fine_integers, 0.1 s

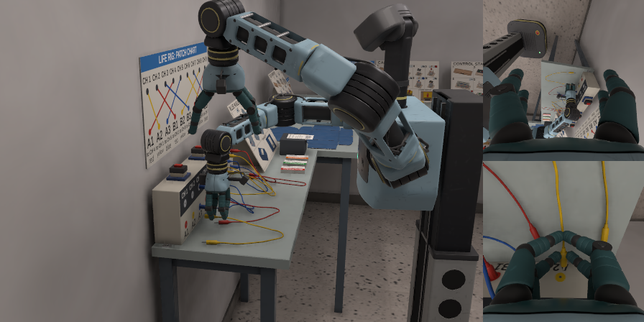R 513 -66 56, -1 0 -100, 8 100 0, 0, tips 18 -6 129, 19 5 129, -19 11 130, -19 -11 130. L 439 274 404, 2 -21 -98, 100 8 0, 112, tips 19 66 131, 19 -66 131, -19 -66 131, -19 66 131. Base. Camera 289 1290 638, 11 -95 -29, -99 -11 -1
51258,-6650,5550,-1251,-31293,26,0,1840,-592,12867,1857,500,12855,-1857,1124,12985,-1857,-1074,12951,43882,27366,40363,20278,21863,-2100,11170,1857,6611,13104,1857,-6606,13105,-1857,-6607,13105,-1857,6615,13101,0,0,0

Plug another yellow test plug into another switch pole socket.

52248,-7346,5348,-1503,-31266,29,0,1842,883,12046,1857,-1863,11399,-1857,-1593,11410,-1857,1612,11376,43878,27392,40352,20284,21871,-2087,11170,1857,6611,13104,1857,-6606,13105,-1857,-6607,13104,-1857,6615,13101,-5,0,0
